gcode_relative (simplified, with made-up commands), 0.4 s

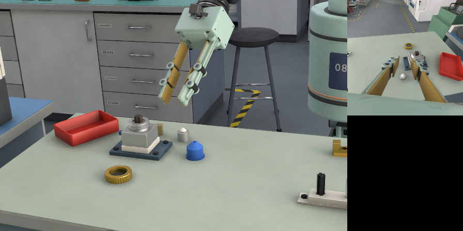R 699 -349 125, 78 -12 -61, -23 -97 -11, 44. Camera 1909 164 608, -85 -37 -38, -37 93 -6

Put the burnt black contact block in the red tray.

G91 G1 X38.6 Y-54.9 Z3.1 A-4.6 B4.5 C10.6 S34.7
